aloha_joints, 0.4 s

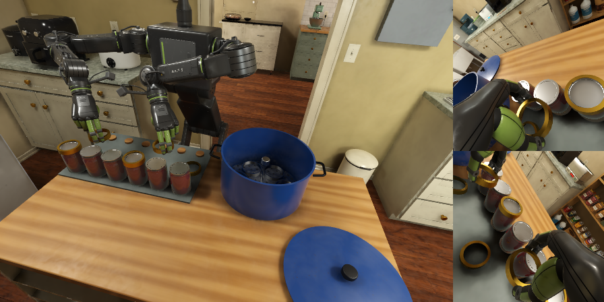R joints 88 53 -93 112 76 -51 21, 481 -138 142, -1 0 -100, 73 68 0, 65, tips 16 9 125, 23 88 126, 6 88 125, -9 40 58, -21 39 53. L joints 102 23 -108 112 67 -99 132, 457 110 143, 0 2 -100, -73 -69 -1, 64, tips 15 -6 124, 24 -85 125, 6 -85 125, -10 -40 59, -21 -40 54. Torso joints 465. Base. Camera 995 482 596, -77 -21 -60, -30 95 5
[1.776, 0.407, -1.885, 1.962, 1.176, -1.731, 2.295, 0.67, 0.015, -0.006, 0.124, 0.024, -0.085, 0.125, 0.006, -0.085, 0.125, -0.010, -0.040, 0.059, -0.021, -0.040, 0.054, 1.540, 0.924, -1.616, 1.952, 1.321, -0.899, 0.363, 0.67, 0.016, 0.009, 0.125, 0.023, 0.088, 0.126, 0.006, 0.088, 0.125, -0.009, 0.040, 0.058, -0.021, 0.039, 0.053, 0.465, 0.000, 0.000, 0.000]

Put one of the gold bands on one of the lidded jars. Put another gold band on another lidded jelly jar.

[1.770, 0.389, -1.893, 1.757, 1.148, -1.648, 2.128, 0.52, 0.016, -0.031, 0.122, 0.023, -0.071, 0.124, 0.006, -0.073, 0.123, -0.010, -0.041, 0.057, -0.022, -0.041, 0.051, 1.559, 0.798, -1.627, 1.708, 1.430, -0.872, 0.214, 0.52, 0.016, 0.032, 0.122, 0.023, 0.077, 0.126, 0.006, 0.075, 0.123, -0.010, 0.042, 0.056, -0.021, 0.041, 0.051, 0.463, 0.000, 0.000, 0.000]
